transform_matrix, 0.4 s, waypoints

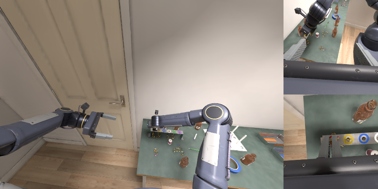R 558 -143 924, 49 -8 -87, -15 -99 0, 4. L 379 129 1187, 0 -92 -40, -100 -3 7, 110. Base. Camera 61 -5 1609, 82 -5 -57, -6 -100 0
right matrix: 0.860 -0.151 0.487 0.558 -0.131 -0.989 -0.075 -0.143 0.493 0.001 -0.870 0.924; gripper: 0.004
left matrix: 0.080 -0.997 0.001 0.379 -0.400 -0.033 -0.916 0.129 0.913 0.073 -0.401 1.187; gripper: 0.110
base: 0.000 0.000 0.000

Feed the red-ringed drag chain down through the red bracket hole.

right matrix: 0.860 -0.151 0.487 0.559 -0.131 -0.988 -0.075 -0.143 0.493 0.000 -0.870 0.922; gripper: 0.000
left matrix: 0.080 -0.997 0.001 0.379 -0.399 -0.032 -0.916 0.129 0.913 0.073 -0.401 1.187
